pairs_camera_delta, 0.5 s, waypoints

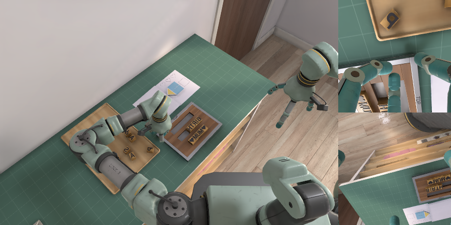R 415 -17 894, -1 54 84, -100 -2 0, 142, tips 0 -82 147, 71 41 147, -71 41 147. L -35 99 1095, 1 55 83, -92 -33 23, 26, tips 0 40 147, 10 -6 146, -10 -6 146. Base. Camera 1046, 1 -54 -84

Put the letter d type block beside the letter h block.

R: position x=+0 y=+0 z=+0 rotation rx=+0.1 ry=+0.0 rz=+0.0 | L: position x=-205 y=+63 z=-36 rotation rx=+0.4 ry=-15.7 rz=-22.6 grip=-1 thumb thumb_x=+0 thumb_y=+0 thumb_z=+0 index index_x=+0 index_y=+0 index_z=+0 middle middle_x=+0 middle_y=+0 middle_z=+0 | base forward=+0 left=+0 turn_left=+0.0
